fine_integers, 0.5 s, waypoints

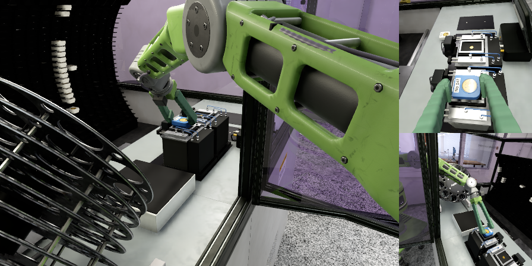R 1031 -20 194, 60 -40 -69, -56 -83 -1, 61. Camera 101 229 547, 87 -30 -40, -33 -95 -1
103061,-1994,19404,25748,-7964,11109,6082

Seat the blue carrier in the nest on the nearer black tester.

103079,-2010,18267,25742,-7963,11112,5133
